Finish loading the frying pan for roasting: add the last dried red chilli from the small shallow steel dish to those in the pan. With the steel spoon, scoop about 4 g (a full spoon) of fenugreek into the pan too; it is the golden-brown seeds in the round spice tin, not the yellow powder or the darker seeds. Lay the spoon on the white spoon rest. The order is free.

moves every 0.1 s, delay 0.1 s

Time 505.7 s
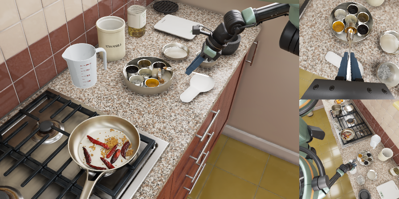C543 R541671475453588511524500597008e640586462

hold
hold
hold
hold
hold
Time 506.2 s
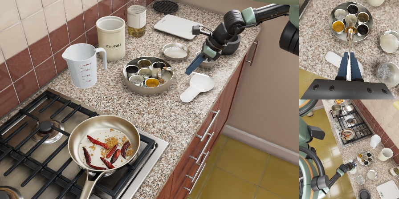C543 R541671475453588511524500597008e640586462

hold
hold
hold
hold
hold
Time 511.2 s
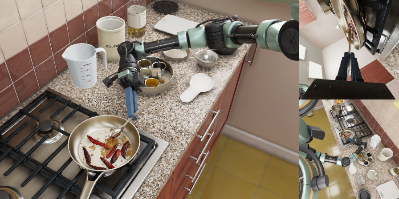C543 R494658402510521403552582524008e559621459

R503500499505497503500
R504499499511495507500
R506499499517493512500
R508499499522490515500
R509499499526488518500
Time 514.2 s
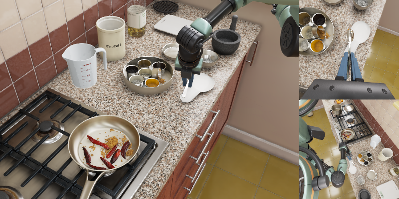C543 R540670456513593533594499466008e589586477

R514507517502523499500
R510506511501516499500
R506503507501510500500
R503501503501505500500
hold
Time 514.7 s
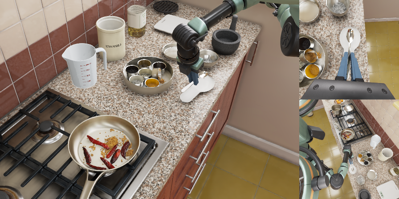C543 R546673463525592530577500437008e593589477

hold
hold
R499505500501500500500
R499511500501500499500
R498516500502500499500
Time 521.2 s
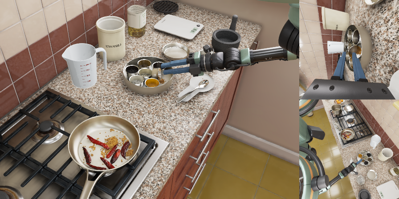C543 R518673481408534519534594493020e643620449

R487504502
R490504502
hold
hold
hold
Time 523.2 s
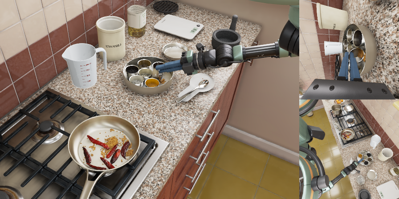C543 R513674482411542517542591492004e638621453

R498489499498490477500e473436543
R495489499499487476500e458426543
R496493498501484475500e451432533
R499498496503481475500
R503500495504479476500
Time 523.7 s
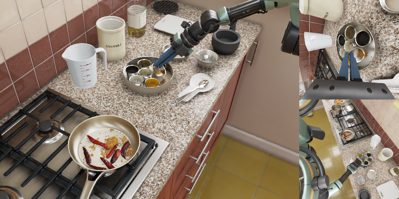C543 R512669481437578499578563506004e622588472

R505502495505479476500
R505503494506477477500
R506503495507476478500
R507504495509474483500
R507505495510471488500
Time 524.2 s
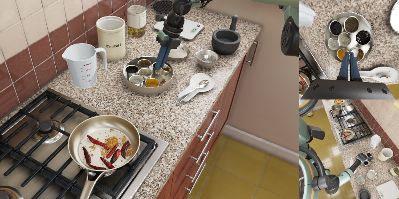C543 R515670478479597491585523548004e598576477

R507506495510470491500
R506506496510470493500
R506505496510469494500
R506505496510469494500
R505505496510470494500
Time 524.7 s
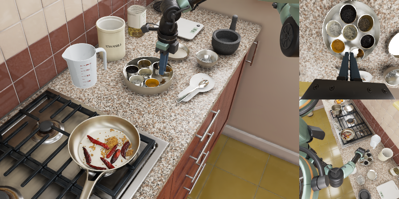C543 R518673475496600504544498590004e587573476

R505505496509471494500
R503506497507477496500
R502509498505484497500
R501510499503492498500
R501511499501497499500
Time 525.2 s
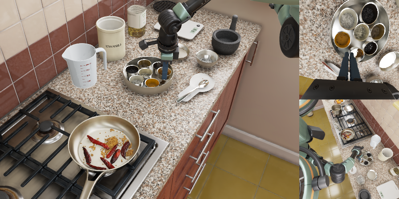C543 R520677474500599517502483599004e581571475

R500510500
R500508500
R500504500
hold
hold
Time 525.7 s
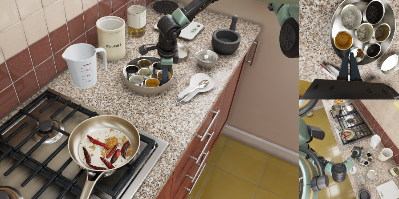C543 R520681474500598518501482598004e579574475

R500501500499500500510
R500501500499500500509
hold
hold
hold
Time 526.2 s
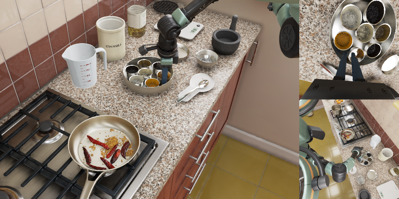C543 R520681474500599517501483599013e580574475

hold
R500496499
R501490498
R502483497501500501500
R503478495502500502527
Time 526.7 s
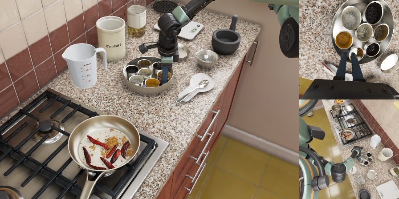C543 R520678473500599517501483599013e580573475

R506474492506500506500e520487500
R510472489509500510500e530490501
R513471488510500511500e534494501
R513472488510500511500e530495499
R511475489510500511500e526499499
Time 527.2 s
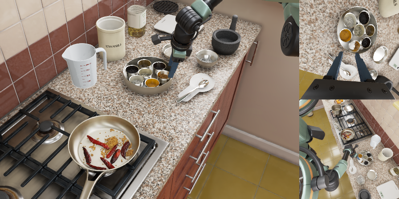C543 R525663468485594531504470595040e593566475

R509479491508500509500e523504500
R507485494506501506500e514504500
R504491497504501503500
R502496498
hold
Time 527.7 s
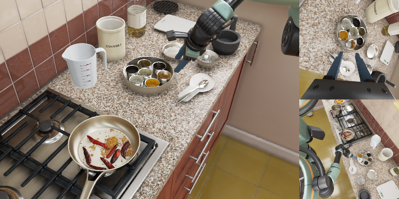C543 R529654464474587542509459591040e603566474

R500501500500500500500
hold
hold
R500500500
hold
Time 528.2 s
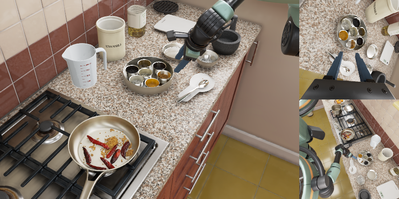C543 R529654464474587542509459591040e602566474

hold
hold
hold
hold
hold
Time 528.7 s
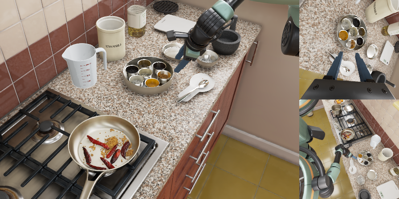C543 R529654464474587542509459591040e603566474

hold
hold
hold
hold
hold
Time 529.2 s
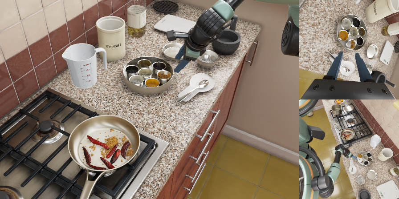C543 R529654464474587542509459591040e603566474

hold
hold
hold
hold
hold
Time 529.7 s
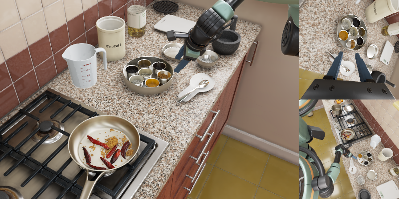C543 R529654464474587542509459591040e603566474

done
